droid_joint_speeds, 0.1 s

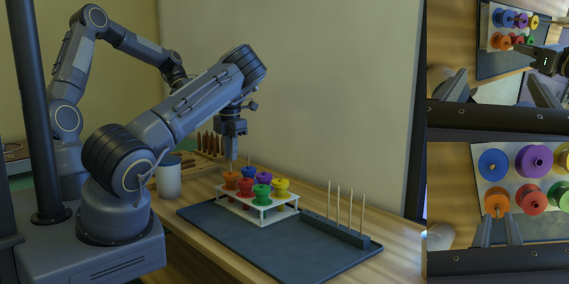R joints -10 68 40 66 -56 76 58, 533 64 964, 0 0 -100, 0 -100 0, 18. L joints 17 33 2 80 19 73 -22, 519 232 1059, 1 -65 -76, 0 -76 65, 91. Torso joints 572. Base. Camera -244 -947 1380, 55 78 -28, 81 -58 -4

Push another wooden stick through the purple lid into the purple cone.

[0.21, -0.26, 0.16, 0.02, 0.03, 0.24, -0.20, 0.83, 0.00, 0.02, 0.00, 0.00, 0.00, -0.02, 0.00, 0.17, 0.008, 0.000, 0.000, 0.00]
